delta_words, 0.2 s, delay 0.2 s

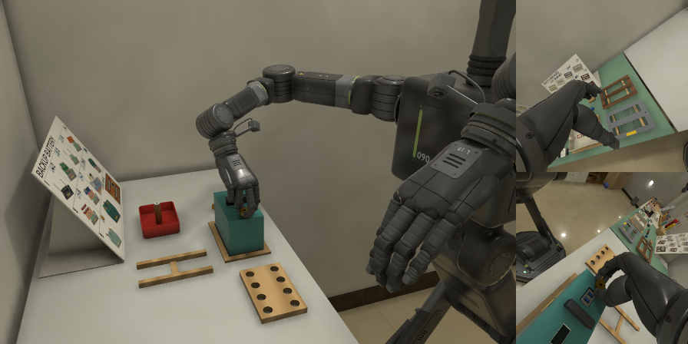R -33 502 872, 0 100 1, 56 1 -83, 16, tips 14 31 124, 24 60 126, 5 64 125, -10 43 56, -22 42 50. L 183 288 393, 0 100 0, 91 0 42, 96, tips 15 12 123, 21 -106 124, 4 -106 125, -13 -107 122, -28 -104 102. Base. Camera 627, 0 42 91, 100 0 0

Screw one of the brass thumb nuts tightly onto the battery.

R right 3 down 2 away 1 cw 44 close 15t505514496i498494498m501492497r500500500l500500500 L right 0 tipaway 0 B500500500
